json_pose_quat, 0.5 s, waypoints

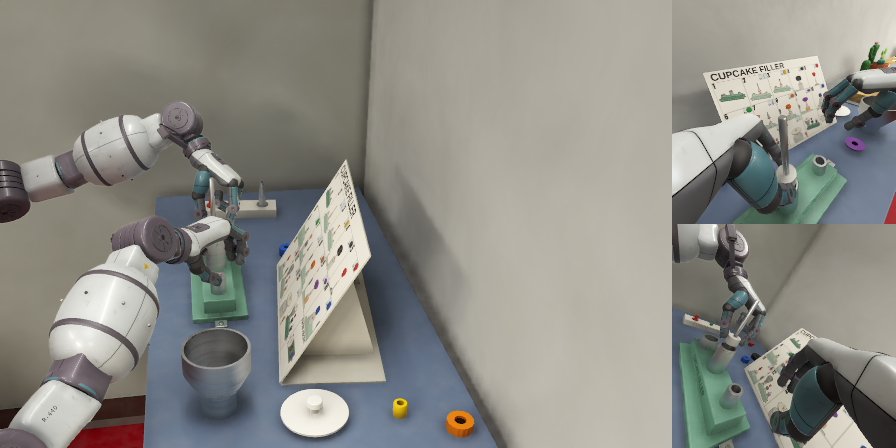R 691 87 159, 38 26 -89, 73 51 46, 40, tips 22 28 153, 33 88 154, 9 88 155. L 705 292 154, -23 -40 -89, -86 51 0, 15, tips 21 -33 153, 23 -82 155, 9 -55 79. Base. Camera 491 -1195 914, 28 84 -45, 95 -31 3
{"right": {"position": [0.691, 0.087, 0.159], "rotation": [0.111, 0.451, 0.861, 0.207], "gripper": 0.040, "thumb": [0.022, 0.028, 0.153], "index": [0.033, 0.088, 0.154], "middle": [0.009, 0.088, 0.155]}, "left": {"position": [0.705, 0.292, 0.154], "rotation": [0.204, 0.482, -0.844, 0.118], "gripper": 0.015, "thumb": [0.021, -0.033, 0.153], "index": [0.023, -0.082, 0.155], "middle": [0.009, -0.055, 0.079]}, "base": [0.000, 0.000, 0.000]}

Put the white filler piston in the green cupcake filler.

{"right": {"gripper": 0.041, "thumb": [0.022, 0.027, 0.153], "middle": [0.009, 0.089, 0.154]}, "left": {"position": [0.706, 0.292, 0.138], "rotation": [0.212, 0.481, -0.842, 0.123], "gripper": 0.000, "thumb": [0.022, -0.044, 0.150], "index": [0.024, -0.072, 0.152]}}
